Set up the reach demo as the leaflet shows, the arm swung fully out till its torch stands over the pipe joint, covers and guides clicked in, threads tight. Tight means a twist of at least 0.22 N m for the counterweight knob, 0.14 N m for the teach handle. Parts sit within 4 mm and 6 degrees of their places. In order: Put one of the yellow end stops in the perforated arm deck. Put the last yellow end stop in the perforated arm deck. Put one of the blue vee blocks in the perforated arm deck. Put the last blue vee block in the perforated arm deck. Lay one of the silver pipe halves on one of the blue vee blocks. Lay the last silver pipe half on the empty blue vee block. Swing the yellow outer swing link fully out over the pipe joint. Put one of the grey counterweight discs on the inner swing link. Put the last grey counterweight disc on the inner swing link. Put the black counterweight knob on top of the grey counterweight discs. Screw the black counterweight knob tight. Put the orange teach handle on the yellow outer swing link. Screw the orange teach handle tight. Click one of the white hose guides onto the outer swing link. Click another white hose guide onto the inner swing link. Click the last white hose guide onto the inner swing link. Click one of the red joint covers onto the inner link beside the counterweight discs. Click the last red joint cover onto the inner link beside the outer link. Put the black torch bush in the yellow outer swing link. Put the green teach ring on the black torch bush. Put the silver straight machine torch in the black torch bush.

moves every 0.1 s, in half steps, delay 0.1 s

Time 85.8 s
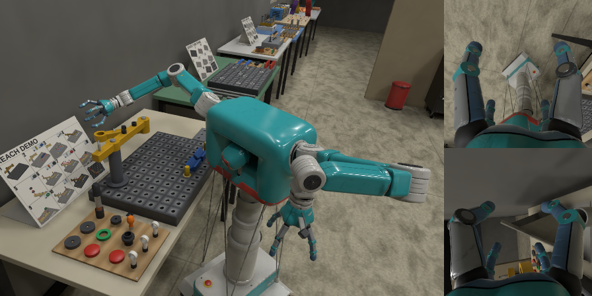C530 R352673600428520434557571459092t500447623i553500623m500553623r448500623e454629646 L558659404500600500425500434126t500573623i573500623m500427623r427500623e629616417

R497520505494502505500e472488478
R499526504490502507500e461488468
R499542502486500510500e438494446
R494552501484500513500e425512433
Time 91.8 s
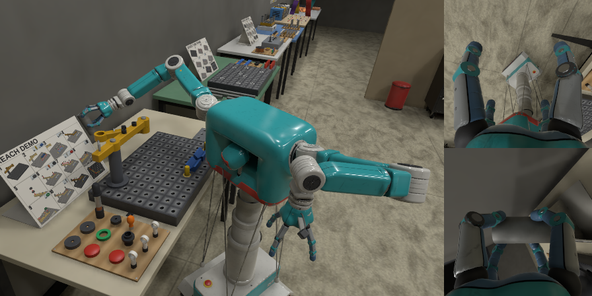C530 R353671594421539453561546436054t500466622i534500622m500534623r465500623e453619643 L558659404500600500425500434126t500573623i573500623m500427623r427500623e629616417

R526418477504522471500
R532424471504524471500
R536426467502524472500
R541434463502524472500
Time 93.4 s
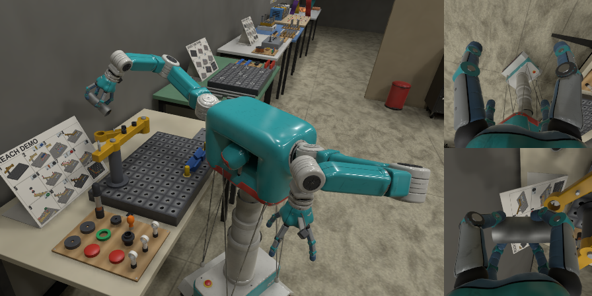C530 R374640575443582497538523410054t500466622i534500622m500534623r465500623e443616634 L558659404500600500425500434126t500573623i573500623m500427623r427500623e629615417

Ri466502485r534502485 B498501494
Ri466502485m499465484r534502485 B494501484
Ri466502485m499465484r534502485 B490500473
R505492506i466502485m499465484r534502485 L504494505 B487499465
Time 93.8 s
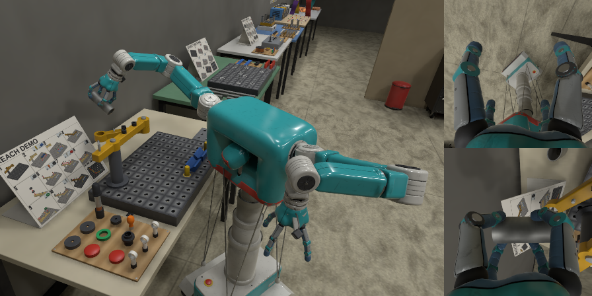C530 R377641582443582499535523409054t500466622i534500622m500534623r465500623e447616637 L554659404500600500423500437126t500573623i573500623m500427623r427500623e626615415

Ri466502485r534502485 B484498455
R502496501i466502485r534502485 L497498500 B481498443
R503496502500502500500i466502485m499465483r534502485 B478497433
R505494503i466502485m499465483r534502485 B476496426
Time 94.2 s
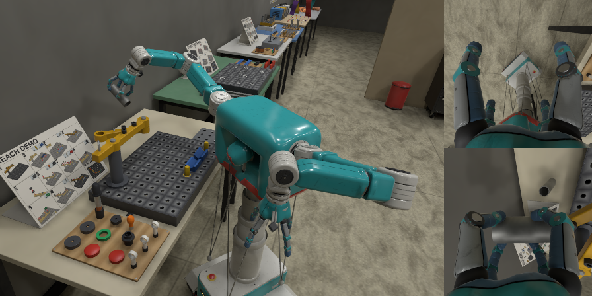C530 R392640609443582507522523405054t500466622i534500622m500534623r465500623e466616653 L542659409500600500415500448126t500573623i573500623m500427623r427500623e616615410

Ri466502485m499465483r534502485 B475494417
R500496503i466502485m499465483r534502485 L497498500 B474494406
Ri466502485m499465483r534502485 B473494399
Ri466502485m499465484r534502485 B474492394
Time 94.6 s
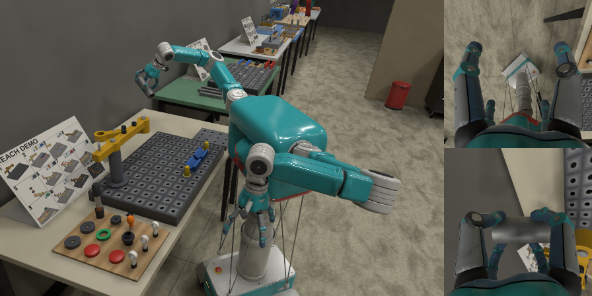C530 R417641642446582517504523403054t500466622i534500622m500534622r465500623e497616670 L529659417500600500407500464126t500573623i573500623m500427623r427500623e603615405

R503494500i466502485m499465483r534502485 B475491397
Ri466502485m499465483r534502485 B477489400
Ri466502485m499465483r534502485 B478488406
Ri466502485m499465483r534502485 B481487414
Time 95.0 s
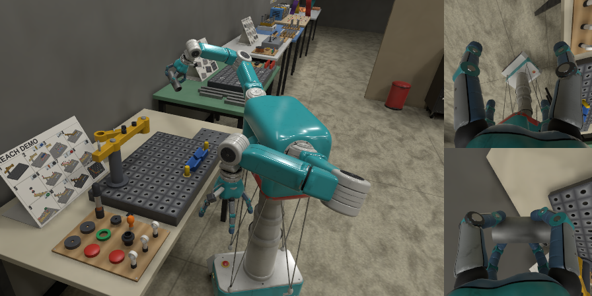C530 R450640672450582528484523404054t500466622i534500622m500534622r465500623e535616683 L514659429500600500401500483126t500573623i573500623m500427623r427500623e583615402

Ri466502485m499465483r534502485 B483485425
Ri466502485m499465483r534502485 L500498500 B487484439
R498496496i466502485m499465483r534502485 B490483453
R498494499i466502485m499465483r534502485 L501498498 B494482471
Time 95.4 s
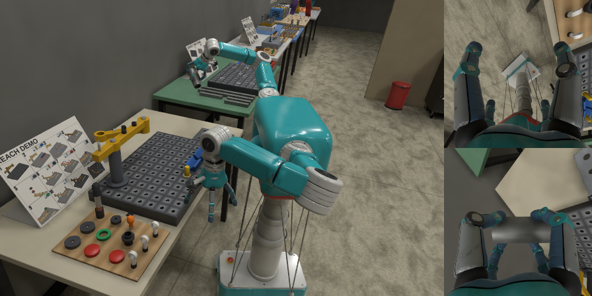C530 R475640689455582535470523408054t500466622i534500622m500534622r465500623e562616688 L502659439500600500400500498126t500573623i573500623m500427623r427500623e566615402

R495496497i466502485m499465483r534502485
Ri466502485m499465483r534502485 L501498498
Ri466502485m499465483r534503485
R504492498i466502485m499465483r534503485
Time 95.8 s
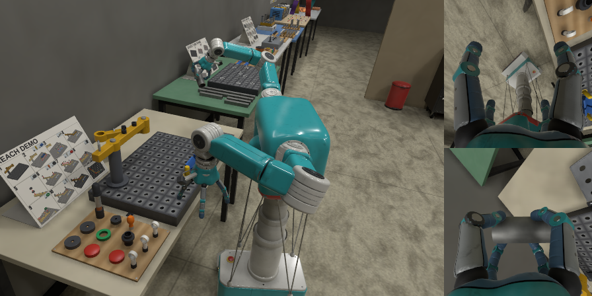C530 R479641692456582537467523409054t500466622i534500622m500534622r465500623e570616688 L498659442500600500400500502126t500573623i573500623m500427623r427500623e559615403

R501494498i466502485m499465483r534503485 L503496500
Ri466502485m499465483r534503485
Ri466502485m499465483r534503485
Ri466502485m499465483r534503485
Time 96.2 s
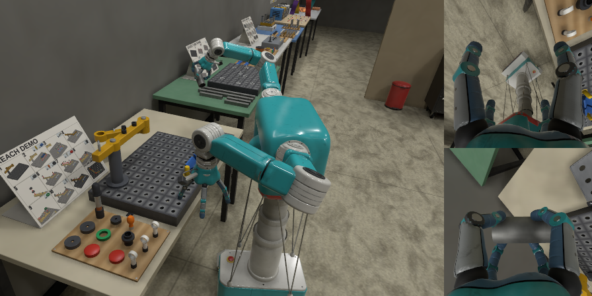C530 R479640692456582537467523409054t500466622i534500622m500534622r465500623e569616688 L498659442500600500400500502126t500573623i573500623m500427623r427500623e559615403

Ri466503485m499465483r534503485
R502496497i466503485m499465483r534503485 B500500500
R504498483496504499500i466503485m499465483r534503485
R501504467490510498500i466503485m499465483r534503485
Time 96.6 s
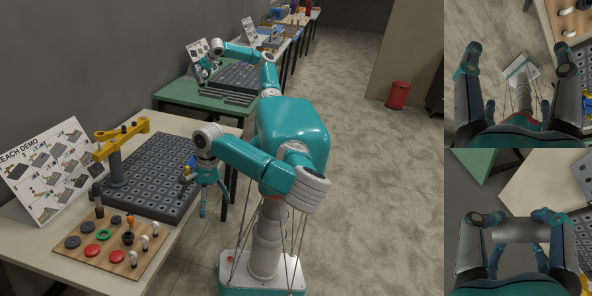C530 R478640691456582537467523409054t500466622i534500622m500534622r465500623e568616688 L498659441500600500400500501126t500573623i573500623m500427623r427500623e559615403

R512514448483516496500i466503485m499465483r534503485 L503498500
R518524432479522495500i466503485m499465483r534503485 L504496501
R515538420476526493500i466503485m499465483r534503485
R513546412477526491500i466503485m499465483r534503485
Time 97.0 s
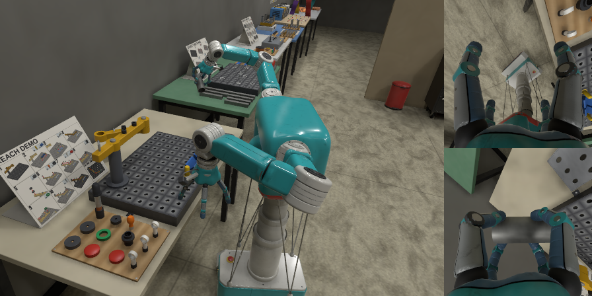C530 R481646679463588531455512412054t500466622i534500622m500534622r465500623e565616688 L499659441500600500400500501126t500573623i573500623m500427623r427500623e559615403

R516550408477526491500i466503485m499465483r534503485
R517550407477526491500i466503485m499465483r534503485
R514552407478528489500i466503485m499465483r534503485
R511552408479528488500i466503485m499465483r534503485 L501498498
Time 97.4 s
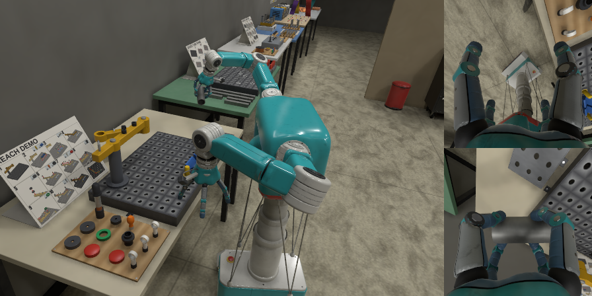C530 R485658659475594522438502421054t500466622i534500622m500534622r465500623e557618688 L499659442500600500400500502126t500573623i573500623m500427623r427500623e559615403

R511552408481528489500i466503485m499465483r534503485
R516552408481528489500i466503485m499465483r534503485e441512483
R516554408482528487500i466503485m499465483r534503485 L503496500
R515554410482528487500i466503485m499465483r534503485
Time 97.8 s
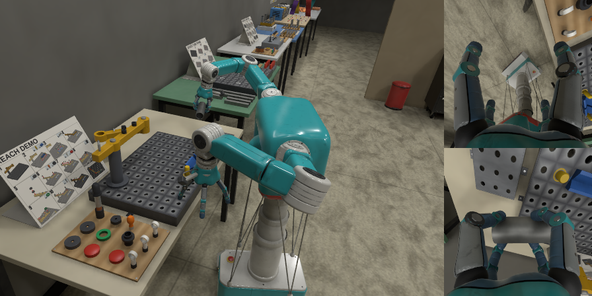C530 R487670639487598513423498436054t500466622i534500622m500534623r465500623e544622685 L498659442500600500400500502126t500573623i573500623m500427623r427500623e559615403

R513558412483528486500i466503485m499466484r534503485
R513556412485528487500i466503485m499465483r534503485
R514554414488522489500i466503485m499465483r534503485
R515552420492514494500i466503485m499466483r534503485
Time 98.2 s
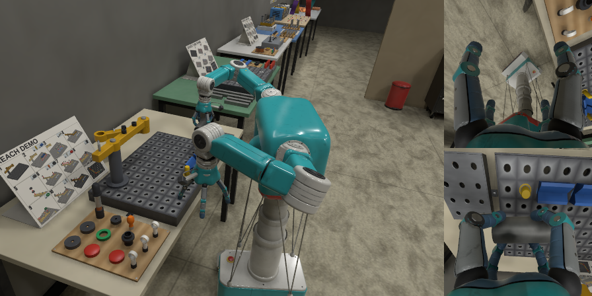C530 R490684620498600504412500453054t500466622i534500622m500534623r465500623e530628679 L498659442500600500400500502126t500573623i573500623m500427623r427500623e559615403

R512546430i466503485m499466483r534503485
R512540442498502499500i466503485m499466483r534503485e457522467
R508532457i466503485m499466484r534503485
R505524472i466503485m499466484r534503485
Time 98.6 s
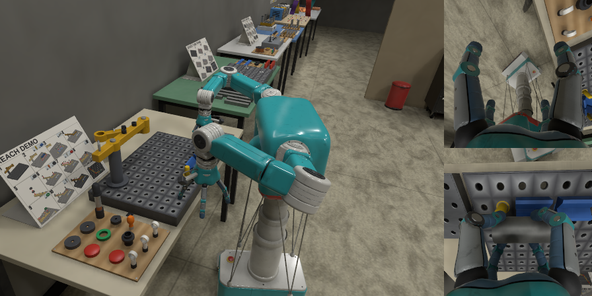C530 R492695606501600502410502457054t500466622i534500622m500534622r465500623e518635672 L498659442500600500400500502126t500573623i573500623m500427623r427500623e559615403

R505512486i466503485m499466484r534503485
Ri466503485m499466483r534503485
Ri466503485m499466483r534503485
Ri466503485m499466484r534504485
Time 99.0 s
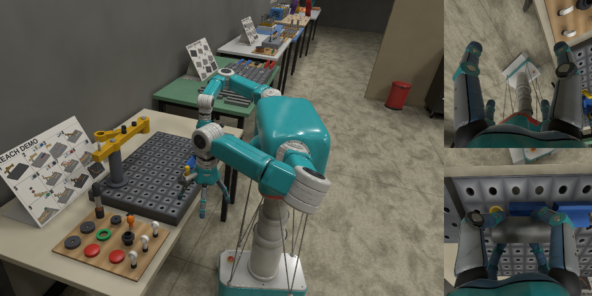C530 R492698603501600502410501457054t500466622i534500622m500534622r465500623e515637669 L498659442500600500400500502126t500573623i573500623m500427623r427500623e559615403

Ri466503485m499466484r534504485
R500502507i466503485m499466484r534504485
R498512513499498502500i466503485m499466483r534504485
R496516512i466503485m499466483r534504485
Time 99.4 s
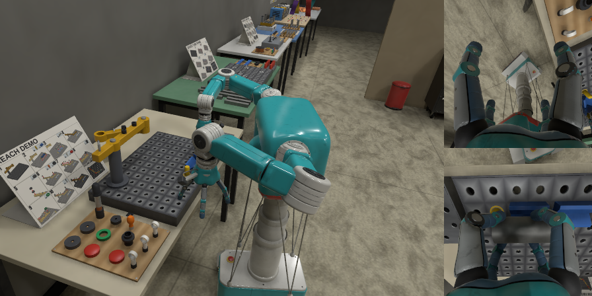C530 R492699604501600502410501457054t500466622i534500622m500534622r465500623e516637670 L498659442500600500400500502126t500573623i573500623m500427623r427500623e559615403

R498514506i466503485m499466484r534504485
R500506500i466503485m499466484r534504485
R503500500i466503485m499466484r534504485
Ri466503485m499466484r534504485
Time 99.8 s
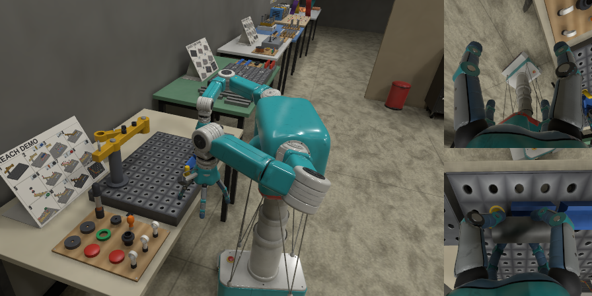C530 R491702605500600501410501456054t500466622i534500622m500534622r465500623e517639671 L498659442500600500400500502126t500573623i573500623m500427623r427500623e559615403

Ri466503485m499466484r534504485
Ri466503485m499466484r534504485
R500506500i466503485m499466484r534504485
R501516498i466503485m498466484r534504485
R503518500i466504485m498466484r534504485
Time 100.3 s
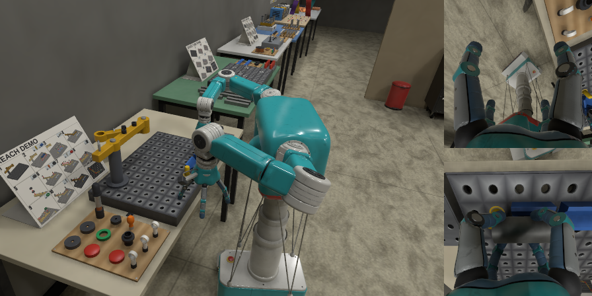C530 R491703605500600501410501456054t500466622i534500622m500534622r465500623e517640671 L498659442500600500400500502126t500573623i573500623m500427623r427500623e559615403

R502514501i466504485m498466484r534504485
R502506501i466504485m498466484r534504485
Ri466504485m498465483r534504485
Ri467504485m498466484r534504485
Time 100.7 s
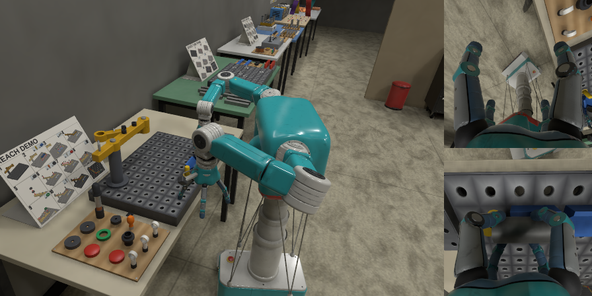C530 R492707605500600501410501456054t500466622i534500622m500534622r465500623e516642670 L498659442500600500400500502126t500573623i573500623m500427623r427500623e559615403

Ri467504485m498466484r534504485
R500498500t500518494i472502489m499471488r528502489
Rt500507498i489501497m499488497r511501497
R502494501t500499500i501500500m500501500r499500500
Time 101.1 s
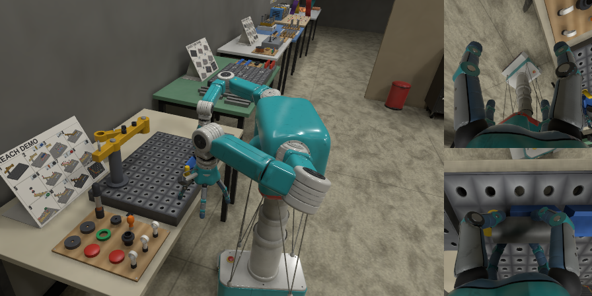C530 R492707605500600501410501456055t500466622i534500622m500534622r465500623e517642671 L498659442500600500400500502126t500573623i573500623m500427623r427500623e559615403

Rt500498500i502500500m500502500r498500500
Rt500497500i502500500m500502500r498500500
Rt500497500i503500500m500503500r497500500
Rt500490500i510500500m500510500r490500500
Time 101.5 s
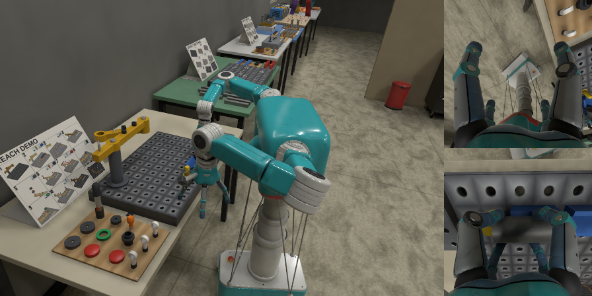C530 R492707606500600501410501456061t500463622i537500623m500537623r462500623e517642671 L498659442500600500400500502126t500573623i573500623m500427623r427500623e559615403

Rt500490500i511500500m500512500r489500500
Rt500493500i508500500m500507500r493500500
Ri502500500r498500500
Rt500500501
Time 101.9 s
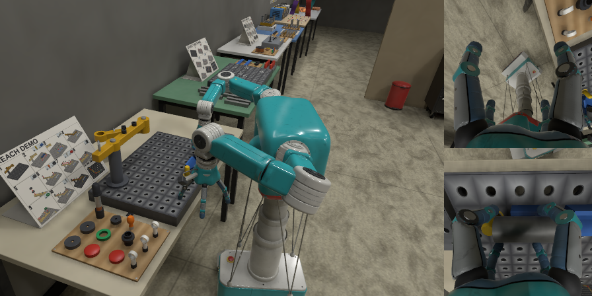C530 R492707606500600501410501456080t500453622i547500623m500547623r453500623e517642671 L498659442500600500400500502126t500573623i573500623m500427623r427500623e559615403

R500482500
R502464501500498500500
R500446507500496500500
R497434515500494500500
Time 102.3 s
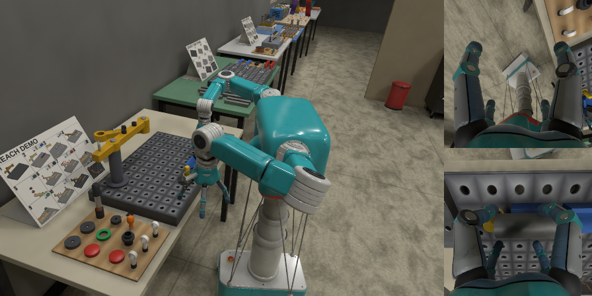C530 R492703606500600501410501456080t500453623i547500623m500547623r453500623e517640671 L498659442500600500400500502126t500573623i573500623m500427623r427500623e559615403

R491428533500484500500
R488426552500470500500
R486428561498464499500
R485432560498464499500
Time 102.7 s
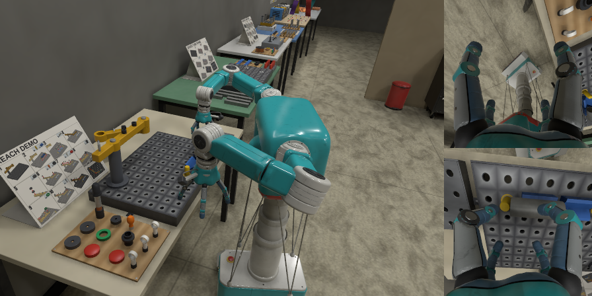C530 R490689612500600501417501445080t500453623i547500623m500547623r453500623e523632675 L498659442500600500400500502126t500573623i573500623m500427623r427500623e559615403

R488442552500464500500
R490452542500464500500
R493462531500468500500
R494470523499474502500e517486507
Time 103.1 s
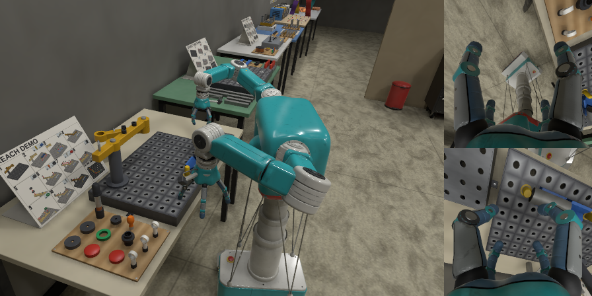C530 R487677623500600500434500425080t500453623i547500623m500547623r453500623e531627680 L498659442500600500400500502126t500573623i573500623m500427623r427500623e559615403

R496482512499484502500e510486502
R499492504502494501500e503492500
Re498498499
hold
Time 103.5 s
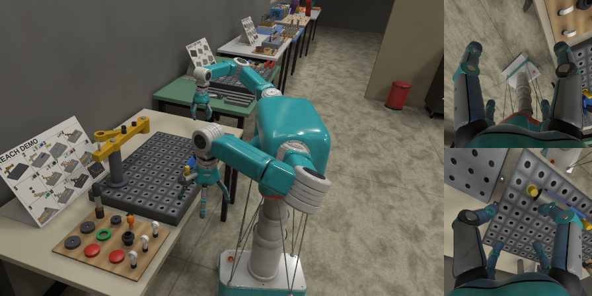C530 R486673627500600499445499417080t500453623i547500623m500547623r453500623e533625681 L499659442500600500400500502126t500573623i573500623m500427623r427500623e559615403

hold
B499500496
B497500489
B495500478
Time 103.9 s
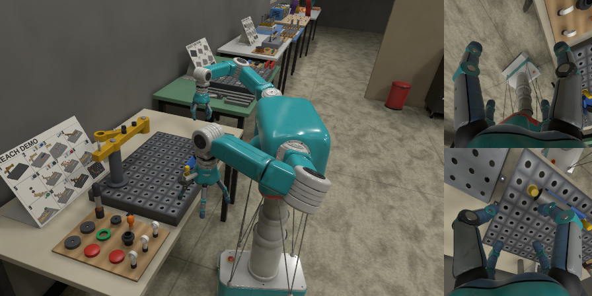C530 R486673627500600500444500417080t500453623i547500623m500547623r453500623e533625680 L499659442500600500400500502126t500573623i573500623m500427623r427500623e559615403

R506496502 B493500467
B491499458
L499498502 B490498450
B488497442
